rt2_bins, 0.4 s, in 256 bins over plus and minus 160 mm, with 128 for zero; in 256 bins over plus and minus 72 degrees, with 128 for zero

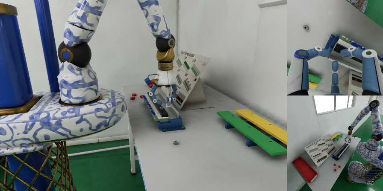R 391 6 107, 0 -1 -100, 4 100 -1, 30, tips 0 -23 133, 20 11 133, -20 11 132. Base. Camera 176 -765 406, 15 94 -30, 98 -17 -4

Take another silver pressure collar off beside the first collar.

0 127 204 128 128 127 129 200 128 128 128 128 128 128 128 128 128 128 128 128
